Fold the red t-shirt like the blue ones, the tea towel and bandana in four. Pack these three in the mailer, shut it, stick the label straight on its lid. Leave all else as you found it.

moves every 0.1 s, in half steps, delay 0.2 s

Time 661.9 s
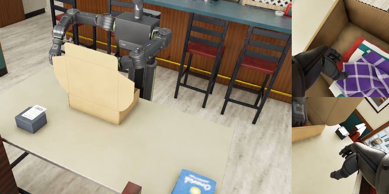C535 R374712629501600500484500401059t513504605i517575605m503575606r490575603l477576591e381665727 L441744590546583469569444454040t512487604i518434605m503435605r489434602l477432592e507675590

Le499510503
hold
hold
hold
hold
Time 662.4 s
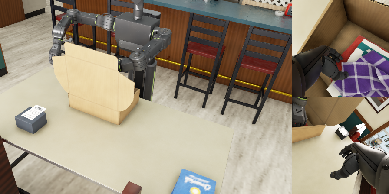C535 R374711629501600500484500401059t513504605i517575605m503575606r490575603l477576591e381665727 L441746589546583469569444453040t512487604i518434605m503435605r489434602l477432592e508677590

hold
L504498500
L506500499
L508500498
L510502497
L511500495
L514500493
L514498493
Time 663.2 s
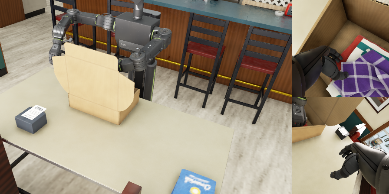C535 R374711629501600500484500401059t513504605i517575605m503575606r490575603l477576591e381665727 L442746589546583469569444453040t512487604i518434605m503435605r489434602l477432592e508677589

L515498495e504490494
L515496495e505484493
L513496495e504480494
L512496496
hold
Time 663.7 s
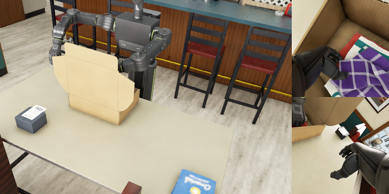C535 R374712629501600500484500401059t513504605i517575605m503575606r490575603l477576591e381665727 L444746588546583469569444453040t512487604i518434605m503435605r489434602l477432592e510676588

L506498499
hold
hold
hold
L503498501
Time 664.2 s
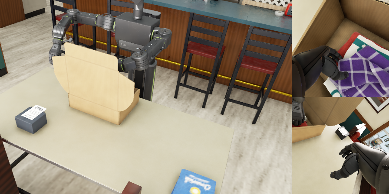C535 R374711629501600500484500401059t513504605i517575605m503575606r490575603l477576591e381665727 L446746587546583469569444453040t512487604i518434605m503435605r489434602l477432592e511674587

L504496500
L504494500
L506490499
L508488498
L510486497
L512486496
L513486495
L512488496
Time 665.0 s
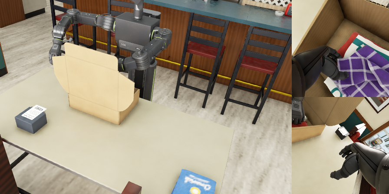C535 R374712629501600500484500401059t513504605i517575605m503575606r490575603l477576591e381665727 L446744587546583469569444453040t512487604i518434605m503435605r489434602l477432592e512673586

L512488496
hold
L508494498
hold
hold
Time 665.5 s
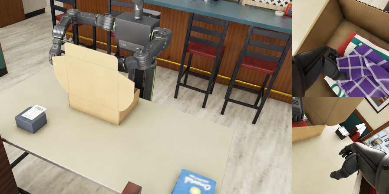C535 R374711629501600500484500401059t513504605i517575605m503575606r490575603l477576591e381665727 L448742586546583469569444453040t512487604i518434605m503435605r489434602l477432592e514672585

L503498501
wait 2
L501500502t500498500i500502500m500502500r500502500
L499500503t500495500i500505500m500505500r500505500l500503500
L497502504i500505500r500505500
Lt500496500i500505500m500505500r500505500
L499502503t500496500i500505500m500505500r500505500l500503500
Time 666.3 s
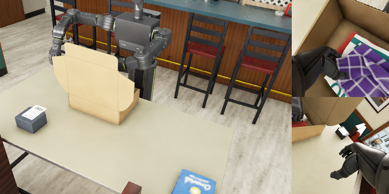C535 R374711629501600500484500401059t513504605i517575605m503575606r490575603l477576591e381665727 L448742585546583469569444453035t512485604i518437605m503437605r489437602l477433592e514672585

L499502503i500505500m500505500r500505500l500503500
L500502504t500497500i500505500m500505500r500505500l500503500
L498502505t500497500i500506500m500505500r500505500l500504500
Lt500497500i500505500m500505500r500505500
L499502503t500496500i500506500m500505500r500505500l500504500
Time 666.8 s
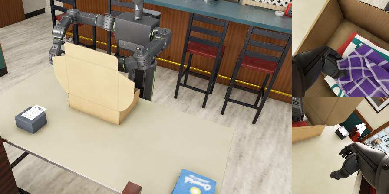C535 R374711629501600500484500401059t513504605i517575605m503575606r490575603l477576591e381665727 L447742586546583469569444453024t512480604i518444605m503444605r489444602l477437592e513672586

L499502503t500496500i500506500m500505500r500505500l500505500
L499502503t500496500i500506500m500505500r500505500l500506500
L499500503t500496500i500506500m500505500r500506500l500506500
L499500503t500496500i500506500m500505500r500506500l500506499
L499500503t500496500i500506499m500505500r500506500l501507499
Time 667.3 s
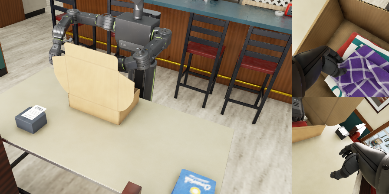C535 R374711629501600500484500401059t513504605i517575605m503575606r490575603l477576591e381665727 L447743586546583469569444453010t513475604i518453606m503452605r489452602l476445592e512673586

Lt500496500i500506498m500505500r500506500l501506500
L502500504t500496500i500505498m500506499r500505500l500505500
Lt500496500i500503499m500505500l500505500
Lt500495500l500505500
Lt500494500l500505500
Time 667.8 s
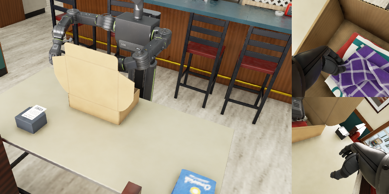C535 R374712629501600500484500401059t513504605i517575605m503575606r490575603l477576591e381665727 L446743587546583469569444453000t512471605i518460605m503460605r489461603l477454592e512673586

Lt500493499l500504500
Lt500491499
Lt501491497m500503498
Lt502483494i498507497m501505497
Lt503476490i498512495m501508496
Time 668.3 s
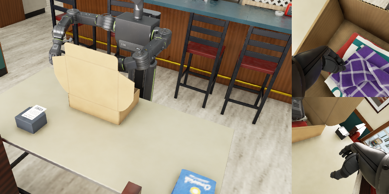C535 R374712629501600500484500401059t513504605i517575605m503575606r490575603l477576591e381665727 L446744587546583469569444453000t512468606i518459605m503460607r489462603l476460592e512673586

Lt503475489i498513494m501508495
hold
Lm501507496
L504494498501500502500
L509490495503500505500
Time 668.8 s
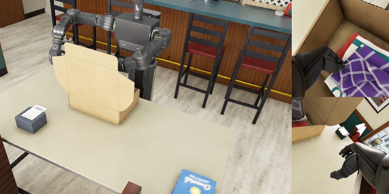C535 R374711629501600500484500401059t513504605i517575605m503575606r490575603l477576591e381665727 L446744587546583469569444454000t512465605i518460605m503461606r489462603l476460592e512673586

L514482493505500511500
L520476490509500513500
L526470485512498519500
L528468481514498520500
L531468477514496522500
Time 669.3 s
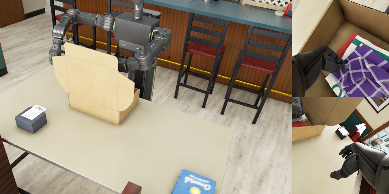C535 R374711629501600500484500401059t513504605i517575605m503575606r490575603l477576591e381665727 L448740585541587473572451451000t512465605i518459605m502462606r489462603l476460592e518672583

L531468477513496520500
L532470475513494520500
L530472476514494518500
L528474477514494518500e553498489
L526478480510496515500
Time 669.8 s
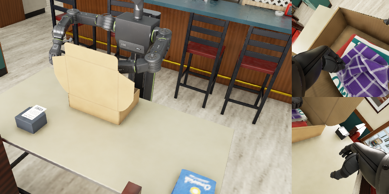C535 R374711629501600500484500401059t513504605i517575605m503575606r490575603l477576591e381665727 L454735581528594482580466450000t512465605i518460605m502462606r489462603l476460592e532672579

L520484483508496512500
hold
hold
L504498498501500502500
hold
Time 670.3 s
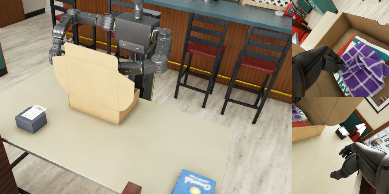C535 R374711629501600500484500401059t513504605i517575605m503575606r490575603l477576591e381665727 L457732578522597487583475450000t512464604i518460605m502462606r489462603l476460592e538672578

hold
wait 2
L506498499501498502500
L509498495502498504500
L515498490505496509500
L520498483506494512500
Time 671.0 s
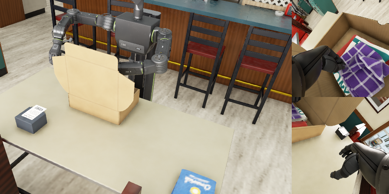C535 R374712629501600500484500401059t513504605i517575605m503575606r490575603l477576591e381665727 L457732577521597488583476450000t512464604i518460605m502462605r489462603l476460592e539672578

L527498477508492516500
L531498473510490520500
L534498469511490521500
L536502468511488521500
L534504469511488521500
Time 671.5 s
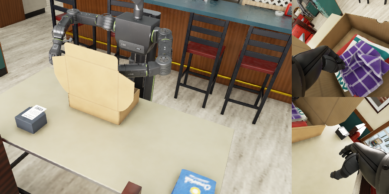C535 R374711629501600500484500401059t513504605i517575605m503575606r490575603l477576591e381665727 L460732574513599493587485453000t512464604i518460605m502462605r489462603l476460592e546674578

L532512470510488520500
L531516473507488519500
L529522474506488517500
L528526477505488515500
L527528477505488515500
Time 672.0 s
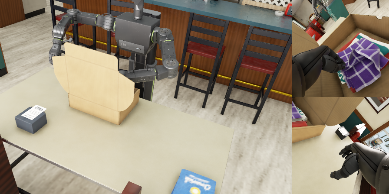C535 R374711629501600500484500401059t513504605i517575605m503575606r490575603l477576591e381665727 L466733568499600500592501460000t512464604i518460605m502462605r489462603l476460592e556679579

L526530480505490515500
L526530480505492513500
L522528482504494512500
L520526486503494510500
L515522490502496508500e510512506
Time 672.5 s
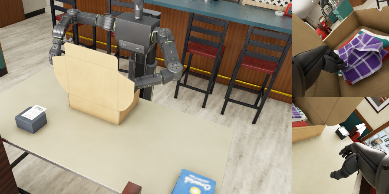C535 R374711629501600500484500401059t513504605i517575605m503575606r490575603l477576591e381665727 L470739564489599504594512467000t512464604i518460605m502462605r489462603l476460592e562685582

L511514495501496506500
hold
L503502501
hold
hold
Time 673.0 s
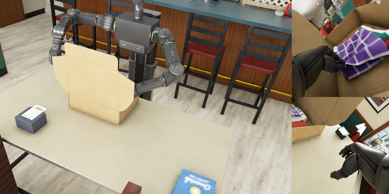C535 R374711629501600500484500401059t513504605i517575605m503575606r490575603l477576591e381665727 L473743561484599505594517470000t512464604i518460605m502462605r489462603l476460592e565687583

hold
L503500501501500497500t503479491i498511495m502505497
L504500500500500496500t502489495i499503498m501498499r499493501l498494501
L506500499499500494500t501508499i500489501m500484501r498483501l498482502
L506500499496500493500t500521500i499476501m500474500r499474501l500476501
L504500500496500493500t501526500i499477500m500478500r500479499
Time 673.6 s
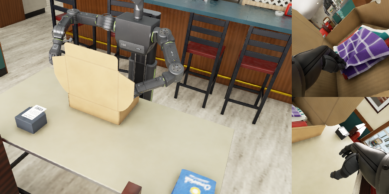C535 R374711629501600500484500401059t513504605i517575605m503575606r490575603l477576591e381665727 L473743561485599505594516470000t513464604i520459605m504460605r489459603l475457592e565687583

L504500500496500493500t500520501i498482499m501485499r501488499l502491499
L504498500498500492500t500509500i498493499m500494499r502495499l502494498
L506500499t500502500i499498500
L506500499498500492500t500499500
hold
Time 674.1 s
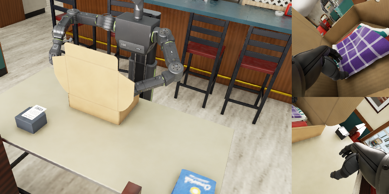C535 R374711629501600500484500401059t513504605i517575605m503575606r490575603l477576591e381665727 L474743561490599503595511470041t513488604i517434605m503435605r489435603l477435592e564686582

L504500500496500493500
L504500500496500493500
hold
hold
hold
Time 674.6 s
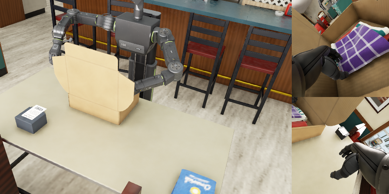C535 R374711629501600500484500401059t513504605i517575605m503575606r490575603l477576591e381665727 L474744561495600502595506470040t513487604i517434605m503434605r490434603l477432591e563685582

hold
L504494500
L506488499
L509476500499500498500
L512466501
L510454502499498498500
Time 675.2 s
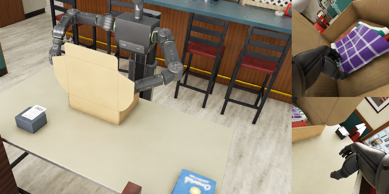C535 R374711629501600500484500401059t513504605i517575605m503575606r490575603l477576591e381665727 L475742560496600501595504470040t513487604i517434605m503434605r490434603l477432591e564684582

L509446504
L510442506500496500500
L510440511500494500500
L511440512500494500500e519466497
L511442512502494499500
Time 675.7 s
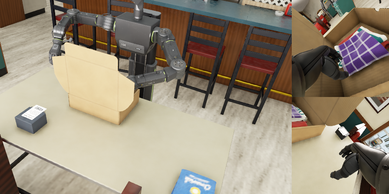C535 R374711629501600500484500401059t513504605i517575605m503575606r490575603l477576591e381665727 L476732561496600501596504472040t513487604i517434605m503434605r490434603l477432591e567679581

L509446513502494499500
L509452513
L507464514500496500500
L505474511
hold
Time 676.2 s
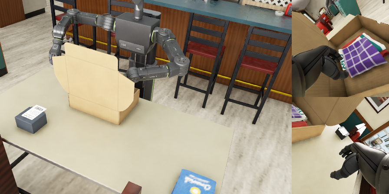C535 R374711629501600500484500401059t513504605i517575605m503575606r490575603l477576591e381665727 L478723563497600501597503475040t513487604i517434605m503434605r490434603l477432591e570674581

hold
L503496501
hold
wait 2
R506490499498500501500t500502500i500499500m500499500r500499500l500499500 L507494501503498501500t500505500i500495500m500495500r500495500l500496500
R511478499t501511500i500494500m500497499 L514488502504494503500
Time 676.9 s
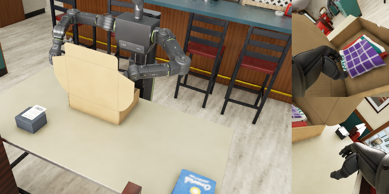C535 R374711629501600500484500401059t513504605i517575605m503575606r490575603l477576591e381665727 L478720564497600501597503476040t513487604i517434605m503434605r490434603l477432591e571672581

R520458494494500501500t500503500i500498500m500499499 L528476502508490503500
R529438490490500503500t501513499i500493500m500496499 L539466502511486504500l500498500
R538418483486502503500t499495500i500502500m500501501l501499501 L554454500513482504500
R545404477484502504500m500501501 L561448500516478505500
R550398475484502504500 L565444496519474506500
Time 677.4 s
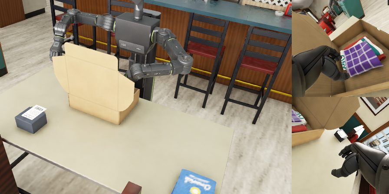C535 R377705627500600496484496401046t513512605i517570605m503572605r490574603l477575591e381665727 L482717564495600505598506482049t513492604i517429605m503429605r490429603l477428591e575672582

R553396471484500504500l500501500 L566444493521474505500
R553398468484500504500 L565444487521474505500
R553400467483500502500 L563444483521474505500e548480527
R556402465483502502500 L563446479521472505500e546480528
R555402463483502502500 L562446475523472506500e540480527
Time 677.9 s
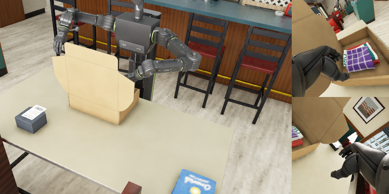C535 R387683621497599484484484403056t512505605i517573605m503574606r490574603l477576591e379661722 L496705563489598517599511502050t513492604i517429605m503429605r490429603l477427591e589668589

R556404460484502504500 L562448471523470506500e538480526
R555404458484502504500 L561448466523470506500e532484524
R553406455486502503500 L562450464522472507500
R554406452486502503500e497434437 L561450460522472507500
R554408448486502503500e502428434 L560452458522472507500
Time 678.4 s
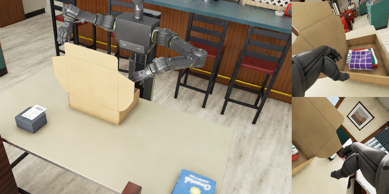C535 R398664612495596474482473405056t512505605i517573605m503574606r490574603l477576591e377652712 L508694557480594529596513524050t513492604i517429605m503429605r490429603l477427591e597664594

R553410446486502503500 L556452456522470507500
R555416441486502503500 L551454454523470506500
R555422436483502502500 L545456452523468506500
R559432430483502502500 L535462453523468506500
R558442424483502502500 L526466453524466508500
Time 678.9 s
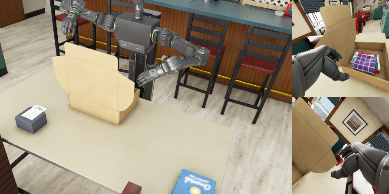C535 R408646600493594465482465408056t512505605i517573605m503574606r490574603l477576591e378638698 L518685548469587538589512545050t513492604i517429605m503429605r490429603l477427591e599662597

R558456416486504503500 L512472449526466507500
R554466407488506504500e538446407 L500474439526466507500
R550474400490508503500e545448403 L489480429523468506500
R544478397492508502500 L481484422522468507500
R538484402492508502500 L474488423519472506500
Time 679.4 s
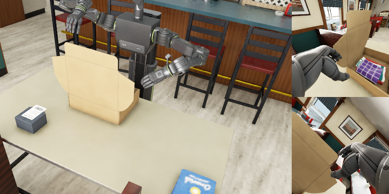C535 R418638584490590458480457412056t512505605i517573605m503574606r490574603l477576591e382629684 L521679538457579544577507564050t513492604i517429605m503429605r490429603l477427591e598661595

R530490413494506501500 L474490430516476505500
R522494433494504501500 L477494446513482503500
R513498455 L482496464508486503500
R506498477
L495498494
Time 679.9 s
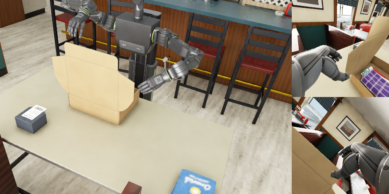C535 R425635566488589456476454414056t512505605i517573605m503574606r490574603l477576591e391622667 L516677523446571545565501576050t513492604i517429605m503429605r490429603l477427591e588661588

L498498501
hold
hold
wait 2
R498498505 L497498504
hold
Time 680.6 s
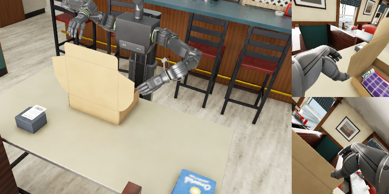C535 R426635564487588455476453415056t512505605i517573605m503574606r490574603l477576591e393622664 L515677522445571544563500578050t513492604i517429605m503429605r490429603l477427591e585661587

hold
R496500502500502500500 L494500505
R496502497 L489504505
R497508490 L479514506
R497512486502500499500 L470522506e489502492
R497520481 L460530509
R496526479502500499500 L455534514
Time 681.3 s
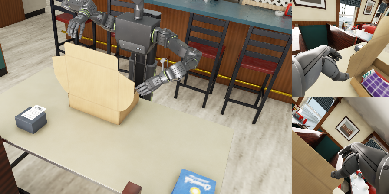C535 R425636563487588455476453415056t512505605i517573605m503574606r490574603l477576591e393623664 L513678522445571544563500578050t513492604i517429605m503429605r490429603l477427591e585661586

R498536483504502498500 L453536517
R498540487504504498500 L455536521
R500544491504504500500 L457534522
R500544496504504500500e504508487 L461528520
R501536497504504500500 L468522516
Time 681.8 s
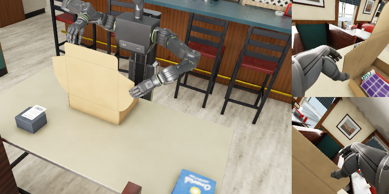C535 R425643558487590458474456414056t512505605i517573605m503574606r490574603l477576591e393625660 L503686525445571544563500578050t513492604i517429605m503429605r490429603l477427591e583664585

R500524500 L480514513
R499514503 L488506508
hold
hold
hold
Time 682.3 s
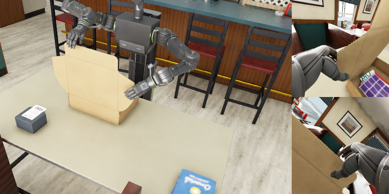C535 R425648558487591460472457414056t512505605i517573605m503574606r490574603l477576591e394626659 L499689526445571544563500578050t513492604i517429605m503429605r490429603l477427591e583665585

hold
Rt501503500i500495500m500495500r500496500l500495500 Lt500494500i500505500m500505500r500505500l500506500
hold
Rm500495500r500496500l500496500
Rt500503500i500495500m500495500r500495500l500496500 Lt500496500i500505500m500505500r500505500l500505500
Rt500503500i500495500m500494500r500495500l500495500 Lt500496500i500505500m500505500r500506500l500506500
Rt500503500i500495500m500494500r500495500 Li500505500
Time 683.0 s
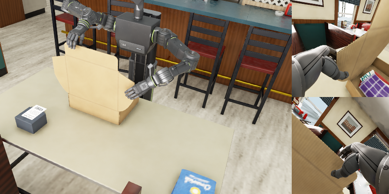C535 R425648558487591460472458414049t513508605i517569605m503569606r490571603l477571592e394626659 L499689527445571544563500578040t513487604i517434605m503434605r490434603l477433591e583665585

Rt500504500i500495500m500494500r500495500l500496500 Lt500496500i500505500m500505500r500506499l500505500
Rt500504500i500495500m500494500r500494500l500495500 Lt500496500i500505500m500504500r500506500l500505500
Rt500504500i500495500m500494500r500494500 Lt500496500i500505500m500504500r500506500l500505500
Rt500505500i500495500m500494500r500494500l500496500 Lt500496500i500505500m500505500r500505500l500505500
Rt500505500i500494500m500494500r500494500l500495500 Lt500496500i500505500r500506500l500505500
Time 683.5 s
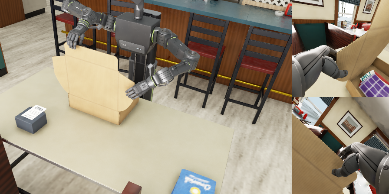C535 R425648558487591460472458414035t513513605i517561605m503560606r490562603l477563592e394626659 L499689527445571544563500578027t513481605i517442605m503441605r490443602l477442592e583665585

Rt500505500i500494500m500494500r500494500l500495500 Lt499496500i500505500m500504500r500506500l500505500
Rt500506500i500494500m500494500r500494500l500495500 Lt499495500i500506500m500505500r500505500l500505500
Rt500506500i500494500m500494500r500494500l500495500 Lt500495500i500506500r500506500l500505500
Rt500506500i500494500m500494500r500494499l500495500 Lt500495500i500506500m500505500r500506500l500505500
Rt500506500i500494500m500494500r500494499l500495500 Lt500495500i500506500m500505500r500506500l500505500
